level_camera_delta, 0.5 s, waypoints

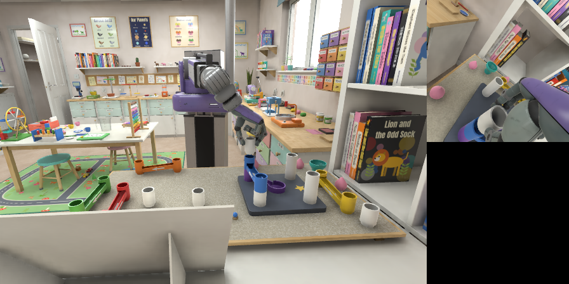R 120 228 709, 0 100 0, 100 0 0, 29, tips 15 25 121, 24 69 123, 7 69 122, -8 29 65, -16 31 56. Base. Camera 415, -1 30 95, 100 2 0

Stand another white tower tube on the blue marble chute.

R500506500500500500486t502516496i498490498m500493498r500500499l501500502 B500500500
